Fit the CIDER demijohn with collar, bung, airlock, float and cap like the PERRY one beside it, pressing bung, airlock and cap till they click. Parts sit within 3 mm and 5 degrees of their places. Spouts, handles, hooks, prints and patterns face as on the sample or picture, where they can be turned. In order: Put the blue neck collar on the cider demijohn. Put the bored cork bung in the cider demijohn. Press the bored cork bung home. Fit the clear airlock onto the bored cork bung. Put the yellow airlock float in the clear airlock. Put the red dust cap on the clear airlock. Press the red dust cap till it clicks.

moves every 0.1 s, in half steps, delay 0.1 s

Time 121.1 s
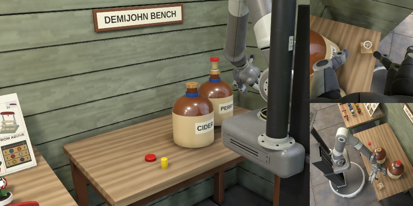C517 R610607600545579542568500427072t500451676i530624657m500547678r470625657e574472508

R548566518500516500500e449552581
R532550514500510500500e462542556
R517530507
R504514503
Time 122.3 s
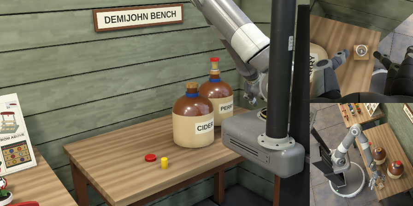C517 R622621601541580544573500431072t500451676i530624657m500547678r470625657e542494525

hold
R500502500500498500500
hold
R500500500
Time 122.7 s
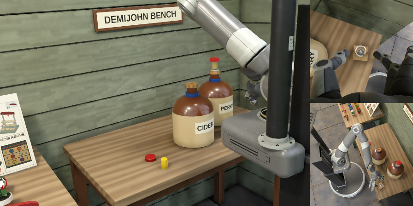C517 R622621601539579547577500437072t500451676i530624657m500547678r470625657e534501525

Rt500502500m500498500
R502506502t500505500m500495500
R502514502
R503526505t500505500m500495500
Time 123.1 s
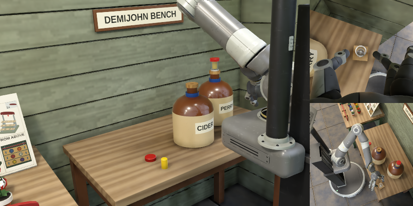C517 R623621601539579547577500437067t500454676i530624657m500544678r470625657e534502526

R507534507t500505500m500495500
R507538509t500505500m500495500
R507540507t500505500m500495500
R505534505t500505500m500495500
